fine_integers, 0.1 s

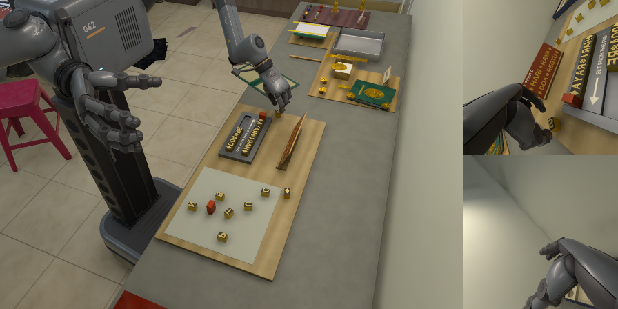R 514 -279 522, 89 43 -12, 44 -90 4, 96, tips 17 -13 122, 29 106 123, 6 107 125, -18 107 121. L 457 337 62, 15 19 -97, -92 40 -7, 19, tips 16 -22 123, 26 -71 125, 6 -44 75, -13 -40 67. Camera 864 -556 849, -39 56 -73, 85 53 -5
51419,-27905,52211,-21088,-5220,-18774,9600,1684,-1269,12194,2906,10596,12350,560,10699,12461,-1797,10679,12108,45712,33698,6206,-16022,24217,1105,1928,1647,-2155,12341,2570,-7097,12504,560,-4368,7454,-1307,-3984,6656

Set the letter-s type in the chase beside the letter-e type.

51435,-27879,52209,-21091,-5220,-18775,9600,1682,-1267,12195,2905,10594,12351,560,10697,12462,-1797,10676,12109,45742,33878,5537,-16035,24211,1098,1938,1657,-2146,12339,2568,-7073,12504,560,-4370,7465,-1309,-3984,6667
